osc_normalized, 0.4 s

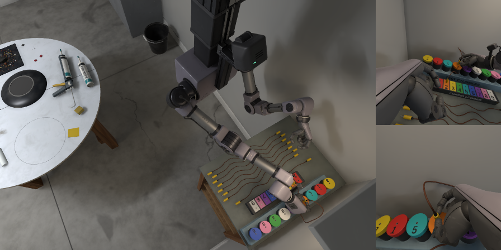R 799 4 131, 17 72 -68, 94 -32 -10, 0, tips 15 36 109, 22 57 110, 5 45 62, -12 43 56, -28 40 51. L 563 144 207, 10 -70 -70, -96 -25 12, 9, tips 16 -29 109, 22 -63 109, 5 -43 74, -11 -40 66, -27 -38 59. Base. Camera 503 -517 1367, -30 23 -92, 62 79 -1

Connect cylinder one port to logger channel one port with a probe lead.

[-0.001, -0.001, -0.032, 0.000, 0.000, 0.000, 1.00, 0.000, 0.000, 0.000, 0.000, 0.000, 0.000, 0.000, 0.000, 0.000, 0.000, 0.000, 0.000, 0.000, 0.000, 0.000, 0.000, 0.000, 0.000, 0.000, 0.000, 0.000, 0.83, 0.000, 0.000, 0.000, 0.000, 0.000, 0.000, 0.000, 0.000, 0.000, 0.000, 0.000, 0.000, 0.000, 0.000, 0.000, 0.000, 0.000, 0.000]
